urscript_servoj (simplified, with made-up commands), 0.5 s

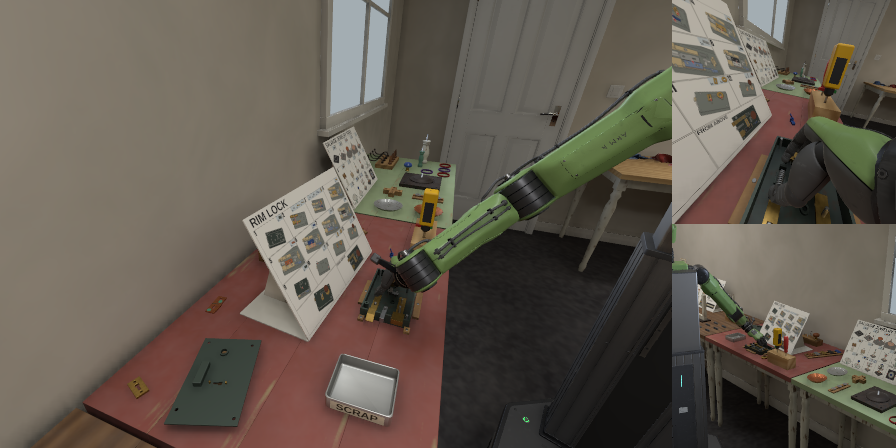R joints 4 39 57 -95 157, 248 -622 29, 0 -43 -90, -96 -25 12, 24, tips 16 20 125, 15 73 126, 6 44 70, -10 40 63. Torso joints 790. Base. Camera 861 -313 550, -71 -54 -45, -62 78 3
servoj([0.0615, 0.6830, 0.9862, -1.6518, 2.7470])
rq_move(192)
set_thumb([0.016, 0.020, 0.125])
set_index([0.015, 0.073, 0.126])
set_middle([0.006, 0.044, 0.070])
set_ring([-0.010, 0.040, 0.063])
set_torso([0.790])
set_base([0.000, 0.000, 0.0000])

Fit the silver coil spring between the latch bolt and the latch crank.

servoj([0.0460, 0.6935, 1.0296, -1.6895, 2.7508])
rq_move(191)
set_thumb([0.015, 0.019, 0.125])
set_index([0.015, 0.072, 0.126])
set_middle([0.006, 0.043, 0.074])
set_ring([-0.010, 0.040, 0.066])
set_base([0.000, 0.000, 0.0001])
